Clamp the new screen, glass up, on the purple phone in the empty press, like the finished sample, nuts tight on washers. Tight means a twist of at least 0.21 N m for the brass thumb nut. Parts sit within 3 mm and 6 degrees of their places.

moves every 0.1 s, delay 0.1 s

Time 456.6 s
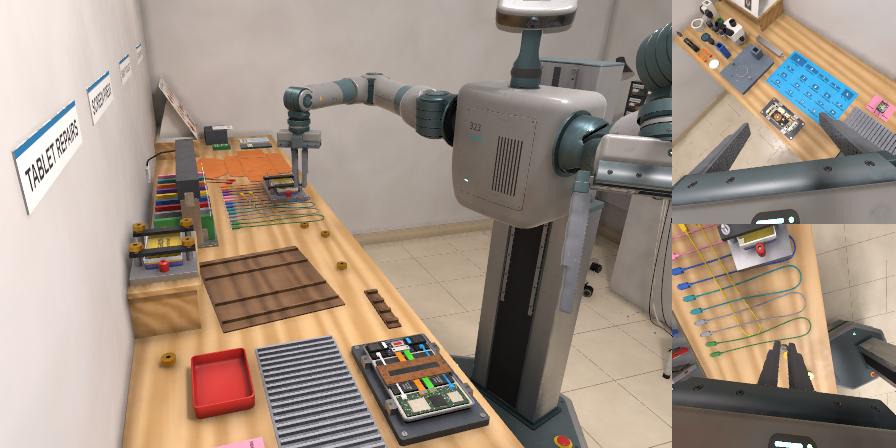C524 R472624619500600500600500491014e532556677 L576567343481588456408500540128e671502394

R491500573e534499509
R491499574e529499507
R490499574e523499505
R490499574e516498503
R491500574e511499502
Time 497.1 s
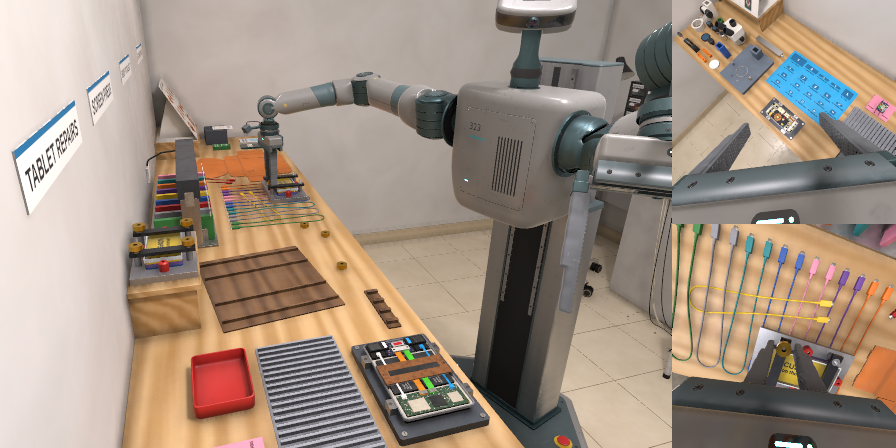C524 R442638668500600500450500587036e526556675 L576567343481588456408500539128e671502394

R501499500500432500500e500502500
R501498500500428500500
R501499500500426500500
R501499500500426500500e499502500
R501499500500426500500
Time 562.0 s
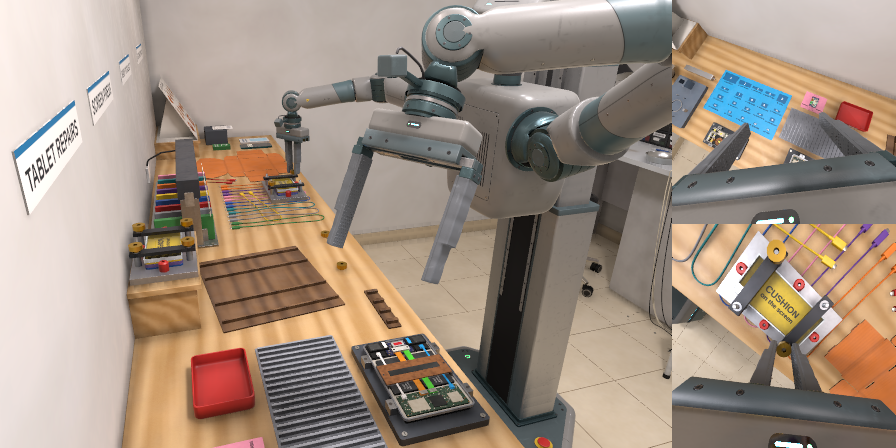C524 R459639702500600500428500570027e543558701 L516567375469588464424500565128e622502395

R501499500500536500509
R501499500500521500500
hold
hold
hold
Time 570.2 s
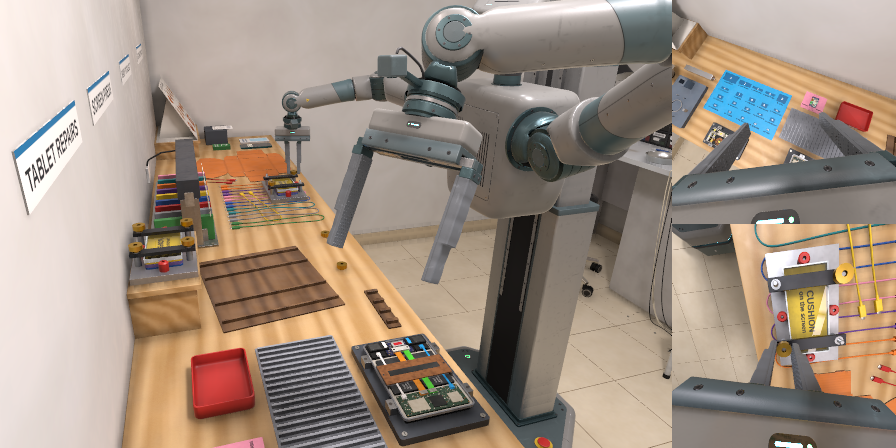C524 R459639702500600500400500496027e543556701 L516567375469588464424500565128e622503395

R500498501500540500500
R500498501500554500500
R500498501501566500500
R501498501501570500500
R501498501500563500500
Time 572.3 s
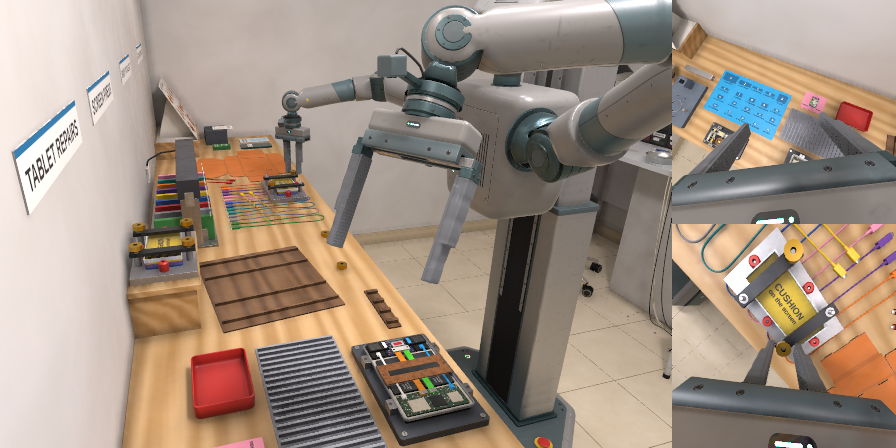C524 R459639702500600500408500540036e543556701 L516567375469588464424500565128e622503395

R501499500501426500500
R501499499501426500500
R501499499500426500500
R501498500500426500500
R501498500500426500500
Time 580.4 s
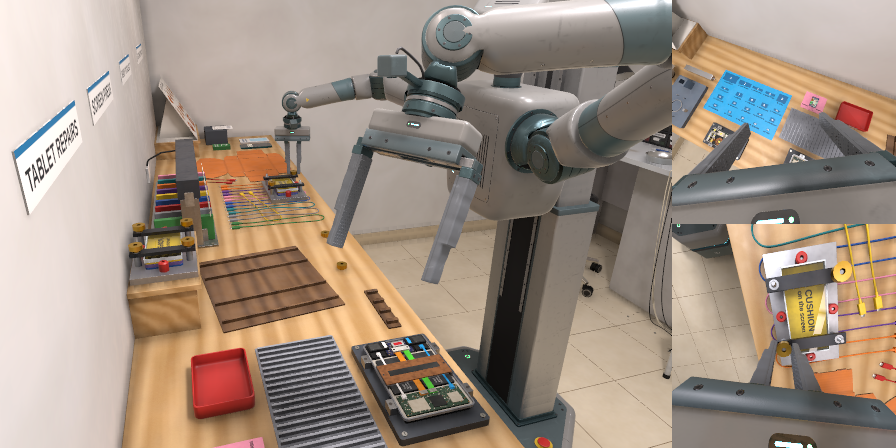C524 R459639702500600500400500499026e543555701 L516567375469588464424500565128e622503395

hold
hold
hold
R501495499500499500500
R501488499500497500500
R502481497500493500500
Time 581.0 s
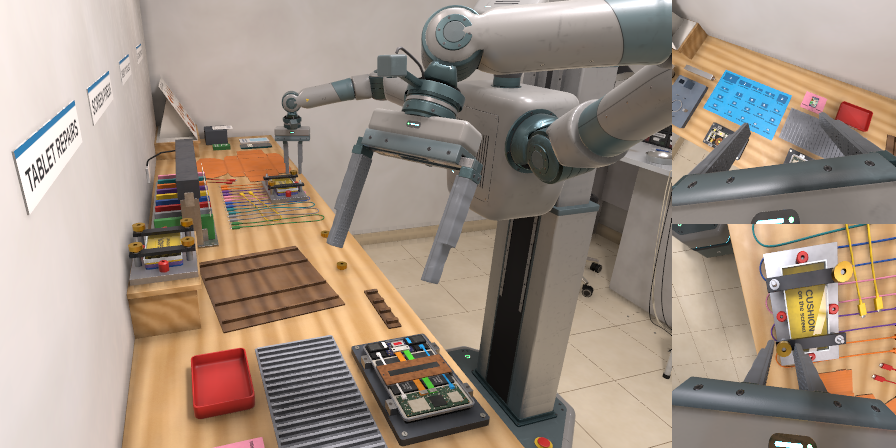C524 R459639702500600500400500498036e543555701 L516567375469588464424500565128e622503395

R503475494500489500500
R504474489500484501506
R506478483500480500500
R507483479500477500500
R508488475500476500500
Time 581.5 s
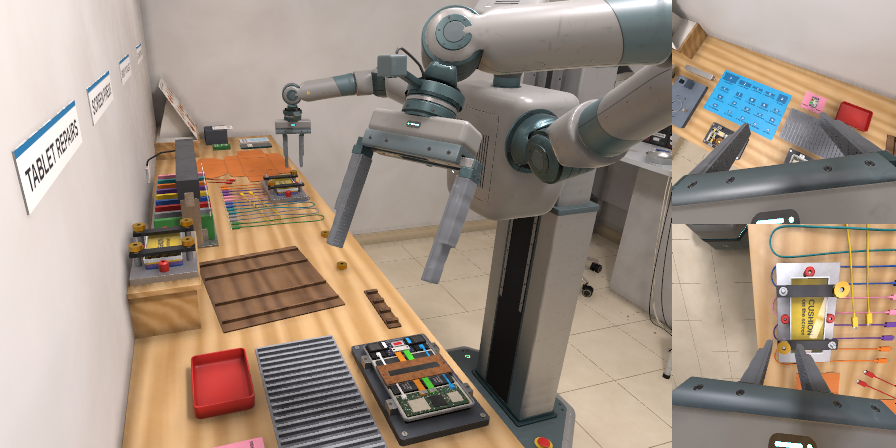C524 R460631699500600500402500483042e544552701 L516567375469588464424500565128e622503395

R509493474500475500500
R509496473500475500500
R509498473500475500500
R509498472500475500500
R509499472499475500500
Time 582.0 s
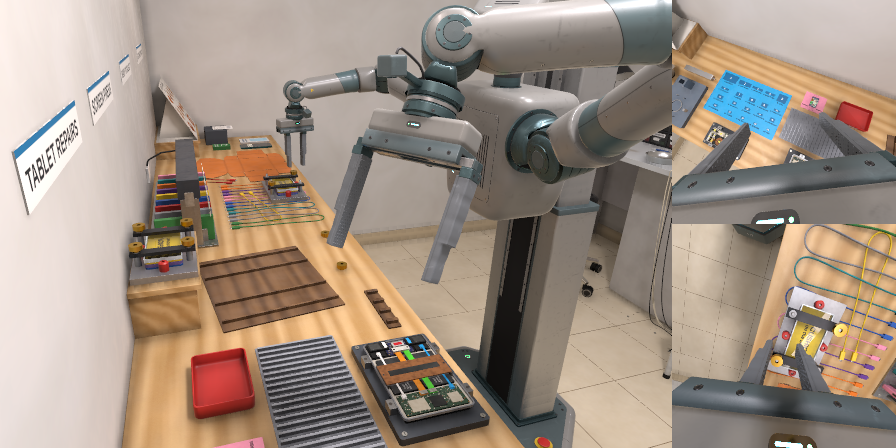C524 R463628690500600500411500454042e546549702 L516567375469588464424500565128e622503395

R509499472499475500500
R509499472499475500500
R509499473500475500500
R509499473500475500500
R509499473500475500500
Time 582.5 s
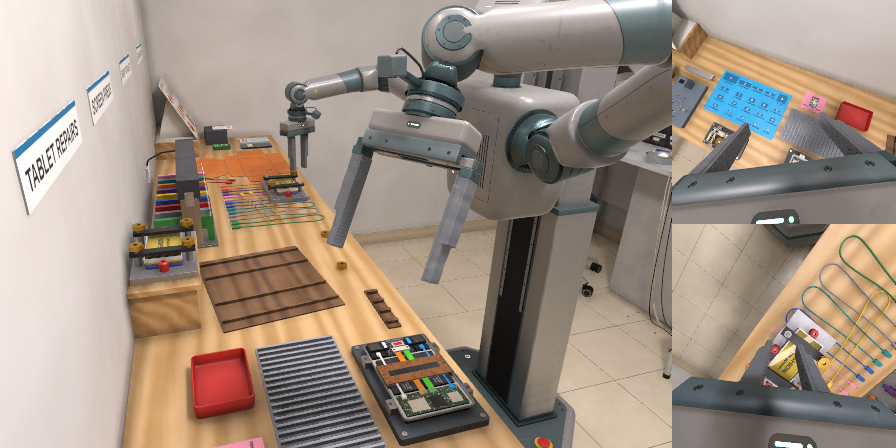C524 R466628678500600500435500424042e547548702 L516567375469588464424500565128e622503395

R510499472500475500500
R509499472499475500500
R509499472499475500500
R509499473500475500500
R509499473500475500500
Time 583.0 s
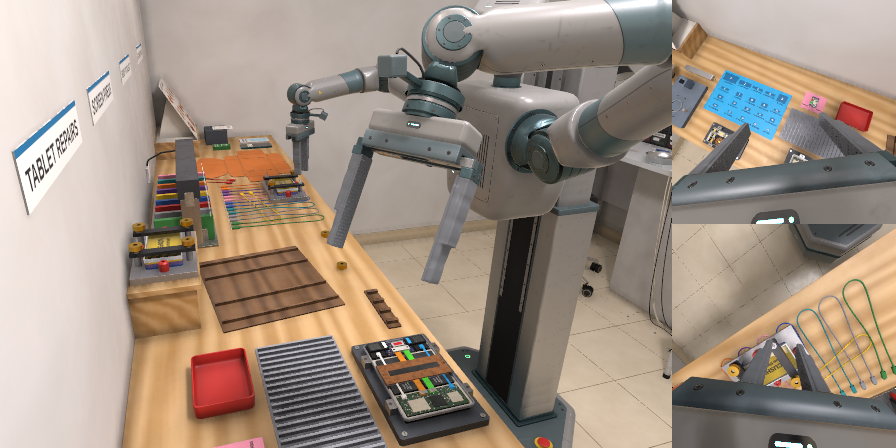C524 R469628669500600500461500408042e546549702 L516567375469588464424500565128e622503395

R509499473500475500500
R509499472500475499500
R509499472500475499500
R509499473500475500500
R509499473499475500500
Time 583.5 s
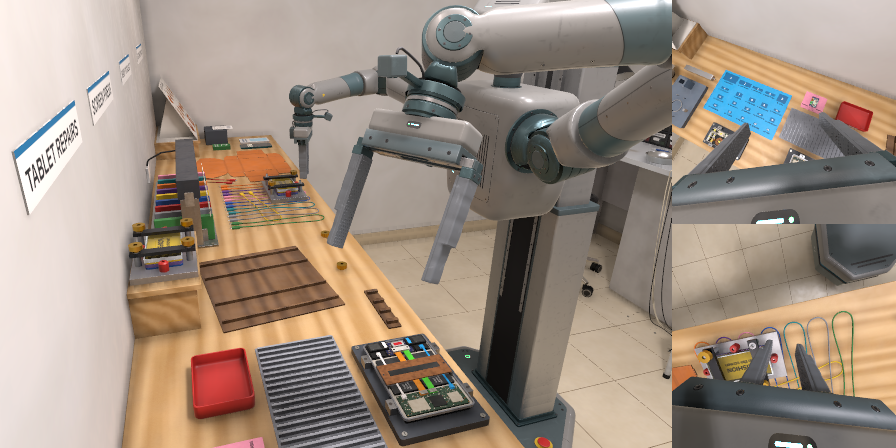C524 R473628657500600501498501400042e544552701 L516567375469588464424500565128e622503395

R509499473499475500500
R509500472499475500500
R509500473500475500500
R509499473500475500500
R509499473500475500500
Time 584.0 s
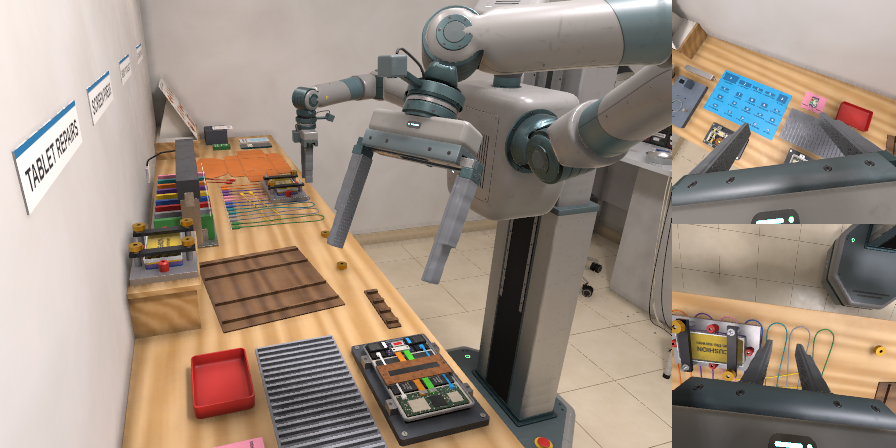C524 R476628646500600500532500405042e541556701 L516567375469588464424500565128e622503395

R509499473500475500500
R509499473500475500500
R508499474500476500500
R507499477500479500500
R506500482500484500500
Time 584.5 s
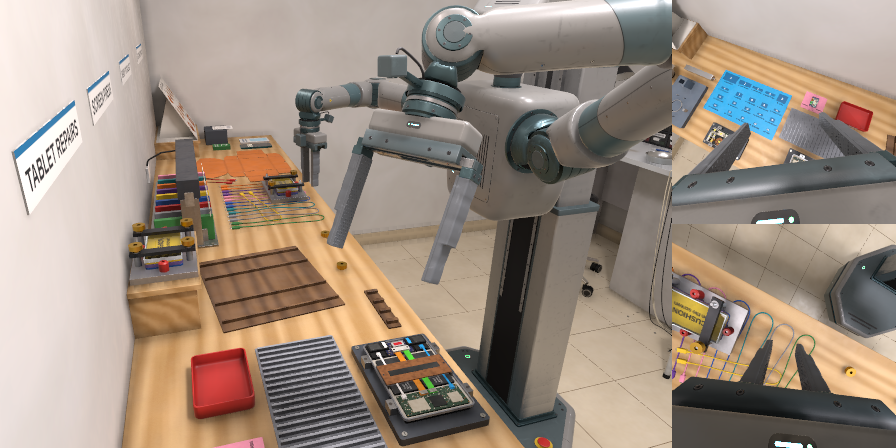C524 R479628636500600501559501419042e536563699 L516567375469588464424500565128e622503395

R505500488500489499500
hold
hold
hold
hold
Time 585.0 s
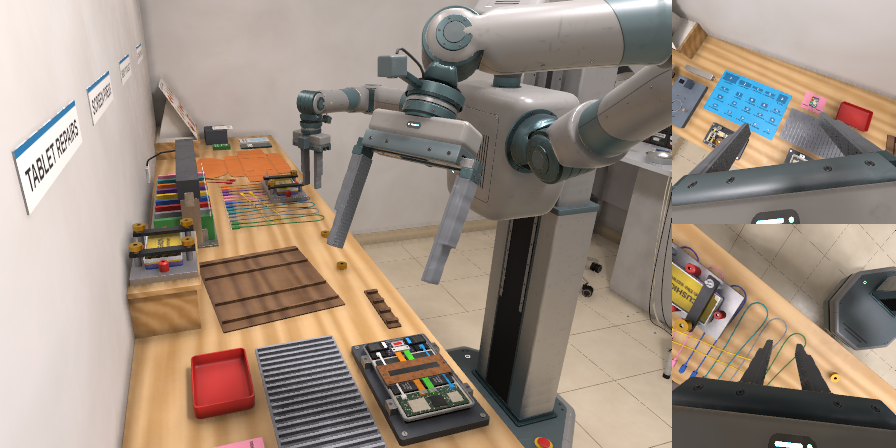C524 R481628630500600501573500432042e533568697 L516567375469588464424500565128e622503395

hold
hold
hold
R500500500
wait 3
R502499497500497501500
R503499494500494501500
R505499487500488500500
R506499482500483500500
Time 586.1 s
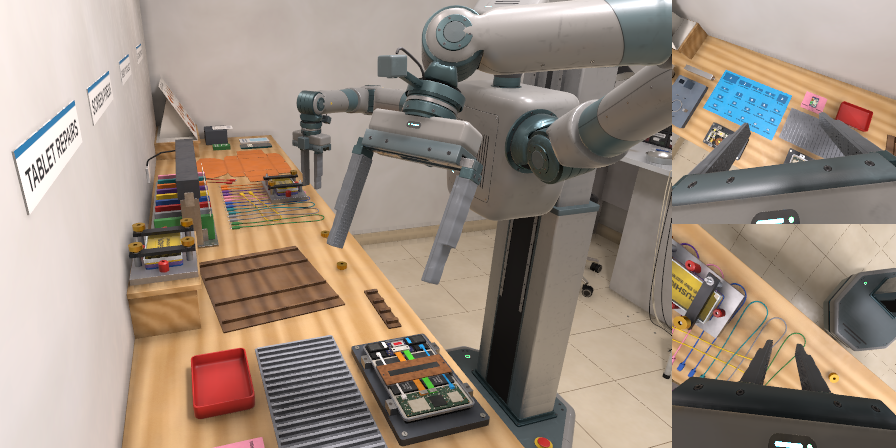C524 R481628630500600501575501434042e532569697 L516567375469588464424500565128e622503395

R508500477500479500500e484515491
R509500475500477500500e482516489
R509499474500475500500e481519488
R509499473500475500500
R509499473500475500500
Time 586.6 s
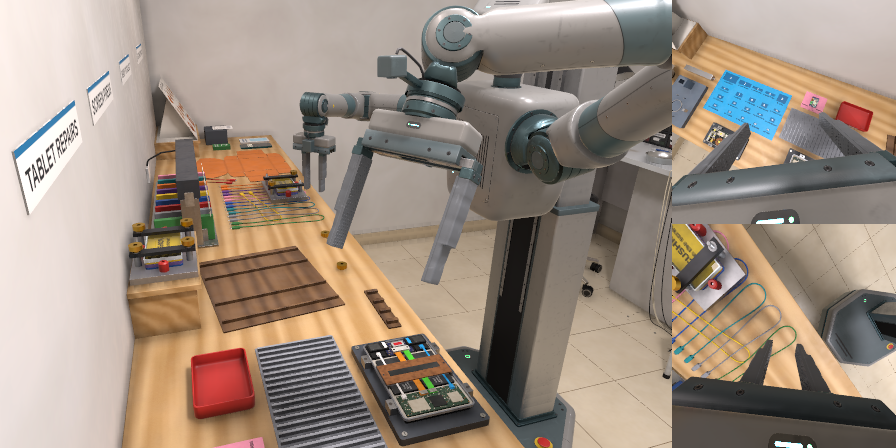C524 R484628621500600501590501456042e526574693 L516567375469588464424500565128e622503395

R509499473500475500500
R509500473500475499500
R509500472500474499500e476514481
R508499472500474500500e477508483
R508499473500475500500e477502483
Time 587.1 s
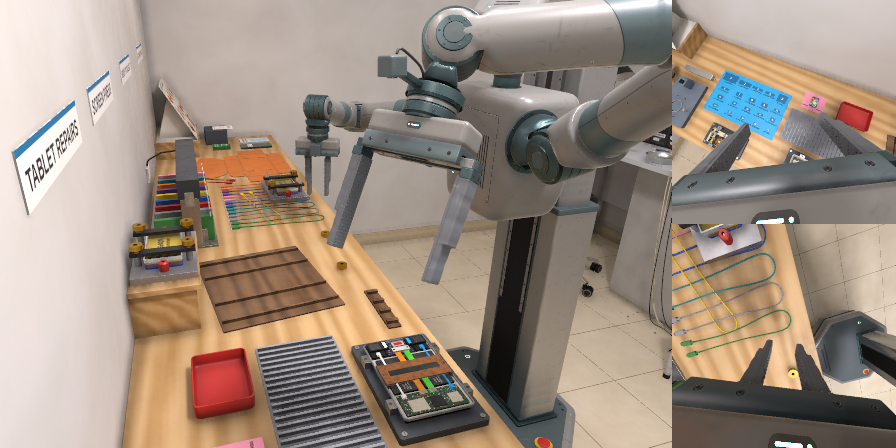C524 R487629610500600501599500489042e518582686 L516567375469588464424500565128e622503395

R509499473500475500500e477500483
R509500473500475500500e477499482
R509500473499475500500e478499481
R509501473499475500500e478495481
R509502473500475499500e477496482
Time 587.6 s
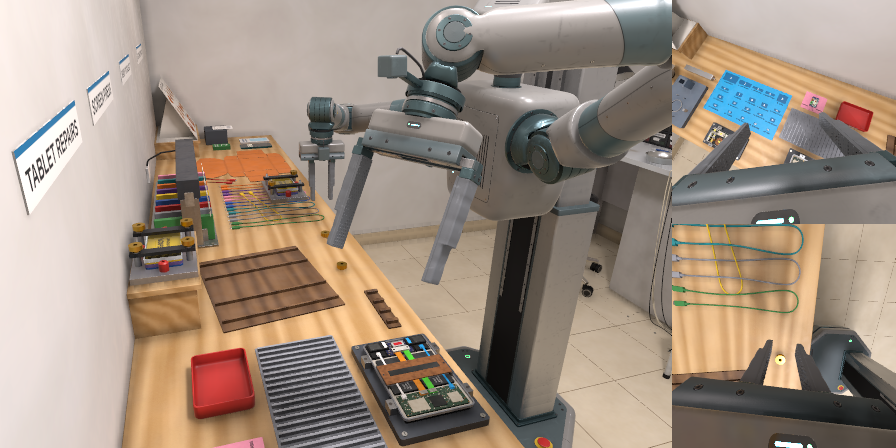C524 R490629599499600501597500524042e509583679 L516567375469588464424500565128e622503395

R509504474500475499500
R508508475500475500500
R508511478500476500500
R506514482499478500500
R505517487499481500500
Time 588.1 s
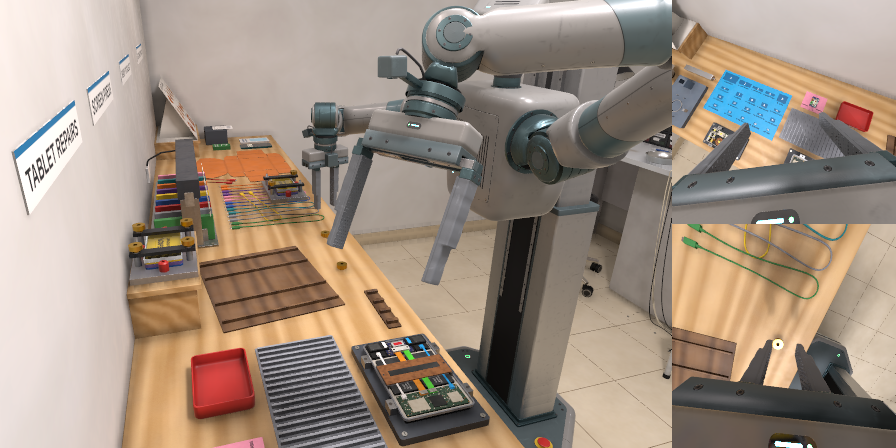C524 R493631590500600501585500552042e501583671 L516567375469588464424500565128e622503395

R504518491499484500500
R503518495500487500500
R502516498500490500500
R501514499500493500500
R500510500
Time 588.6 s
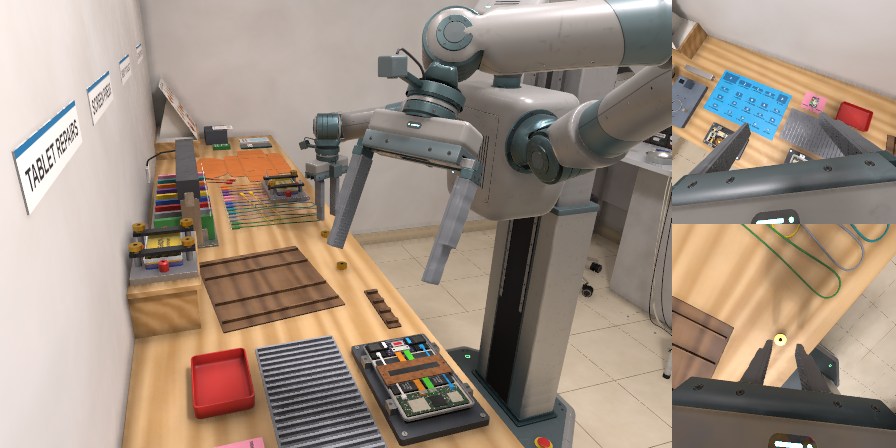C524 R495638585500600500569500572042e500588668 L516567375469588464424500565128e622503395

hold
R501502501500499500500
hold
hold
hold
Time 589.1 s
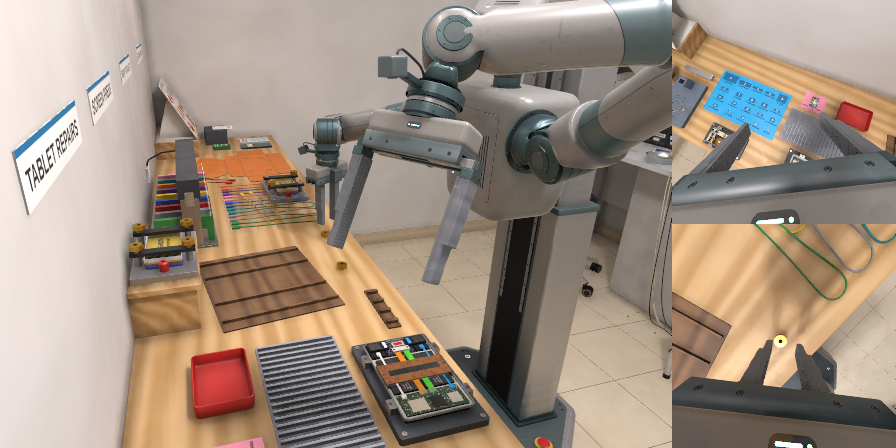C524 R495641585500600500566500575042e500589668 L516567375469588464424500565128e622503395

R499504499
R498509498
R497516497
R497521497500501500500
R498522498
R499520499
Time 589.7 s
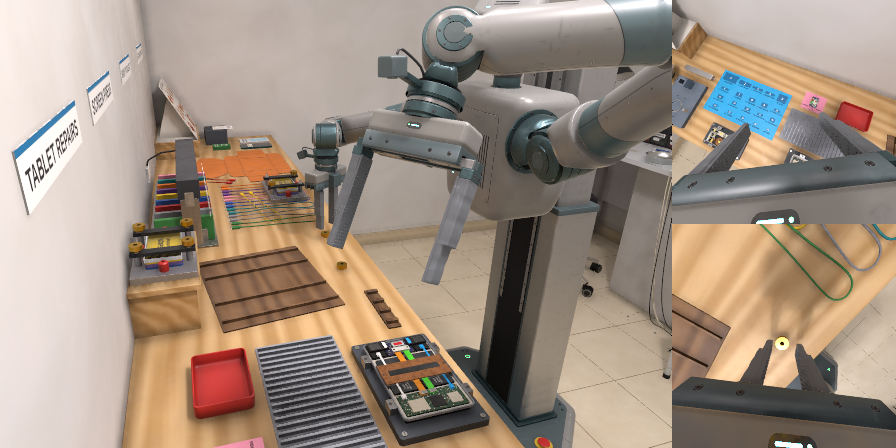C524 R494645585500600501566499575042e501591668 L516567375469588464424500565128e622503395

R500515500
R500510501
hold
hold
hold
